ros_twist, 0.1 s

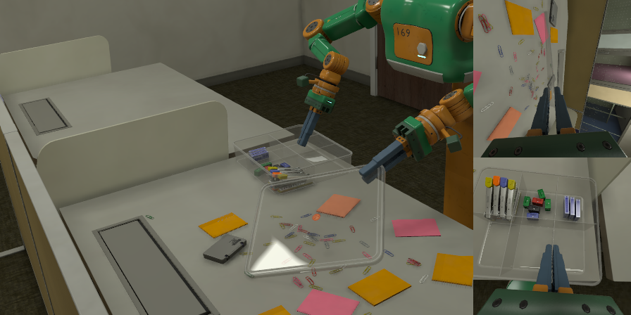R 346 -182 44, 50 -3 -86, -6 -100 0, 2. L 466 253 144, 89 -12 -44, 46 9 88, 9. Camera 1131 1105 668, -38 -84 -40, -89 45 -10

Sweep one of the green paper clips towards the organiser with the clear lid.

right_twist: {linear: {x: 0.000, y: 0.000, z: 0.000}, angular: {x: 0.00, y: 0.00, z: 0.00}}
right_gripper: {position: 0.004}
left_twist: {linear: {x: 0.000, y: 0.000, z: 0.000}, angular: {x: 0.00, y: 0.00, z: 0.00}}
left_gripper: {position: 0.006}
